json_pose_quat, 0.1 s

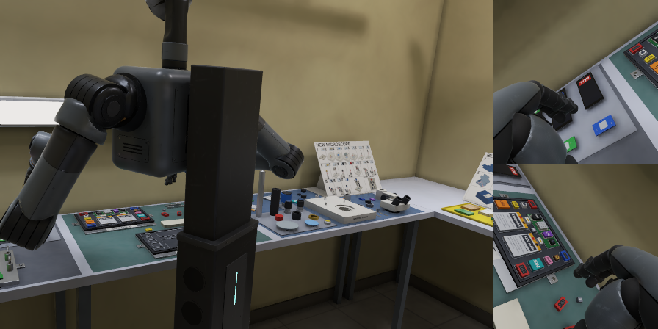R 318 -406 157, 0 0 -100, 100 0 0, 96, tips 17 -13 122, 29 106 123, 6 107 125, -18 107 121. L 488 56 158, 0 0 -100, -93 37 0, 96, tips 17 13 122, 29 -106 123, 6 -107 125, -18 -107 121. Base. Camera -625 851 588, 46 -86 -21, -87 -48 8
{"right": {"position": [0.318, -0.406, 0.157], "rotation": [0.001, -0.707, -0.707, 0.000], "gripper": 0.096, "thumb": [0.017, -0.013, 0.122], "index": [0.029, 0.106, 0.123], "middle": [0.006, 0.107, 0.125], "ring": [-0.018, 0.107, 0.121]}, "left": {"position": [0.488, 0.056, 0.158], "rotation": [0.001, -0.560, 0.828, 0.001], "gripper": 0.096, "thumb": [0.017, 0.013, 0.122], "index": [0.029, -0.106, 0.123], "middle": [0.006, -0.107, 0.125], "ring": [-0.018, -0.107, 0.121]}, "base": [0.000, 0.000, 0.000]}

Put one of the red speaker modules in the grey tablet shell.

{"right": {"position": [0.318, -0.406, 0.150]}, "left": {"position": [0.488, 0.055, 0.150]}}
